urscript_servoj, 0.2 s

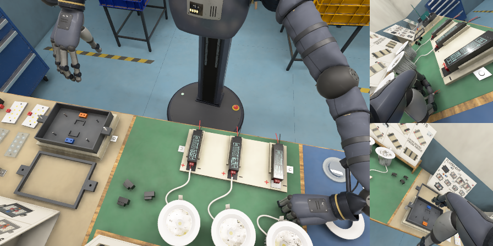R joints 80 59 -51 126 70 -100 57, 474 -239 267, 0 0 -100, 100 0 0, 96, tips 15 -12 123, 21 106 124, 4 106 125, -13 107 122, -28 104 102. L joints 62 42 -46 31 102 -86 -97, 615 423 3, 6 -9 -99, -26 96 -10, 0, tips 17 -37 106, 19 -53 108, 6 -44 68, -10 -41 61, -21 -40 55. Torso joints 631. Camera 805 193 698, -46 -20 -86, -34 94 -4
servoj([1.4013, 1.0326, -0.8856, 2.1968, 1.2271, -1.7504, 0.9947]) # right
rq_move(0) # right
set_thumb([0.015, -0.012, 0.123]) # right
set_index([0.021, 0.106, 0.124]) # right
set_middle([0.004, 0.106, 0.125]) # right
set_ring([-0.013, 0.107, 0.122]) # right
set_little([-0.028, 0.104, 0.102]) # right
servoj([1.0861, 0.7392, -0.8049, 0.5489, 1.7868, -1.5013, -1.6889]) # left
rq_move(255) # left
set_thumb([0.017, -0.037, 0.106]) # left
set_index([0.019, -0.053, 0.108]) # left
set_middle([0.006, -0.044, 0.068]) # left
set_ring([-0.010, -0.041, 0.061]) # left
set_little([-0.021, -0.040, 0.055]) # left
set_torso([0.631])

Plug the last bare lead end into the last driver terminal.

servoj([1.3997, 1.0331, -0.8864, 2.1983, 1.2255, -1.7493, 0.9957]) # right
servoj([1.0840, 0.7808, -0.8532, 0.6395, 1.8401, -1.4812, -1.6337]) # left
set_thumb([0.019, -0.047, 0.101]) # left
set_index([0.021, -0.043, 0.102]) # left
set_middle([0.006, -0.044, 0.067]) # left
set_ring([-0.010, -0.041, 0.060]) # left
set_little([-0.021, -0.040, 0.054]) # left
set_torso([0.632])
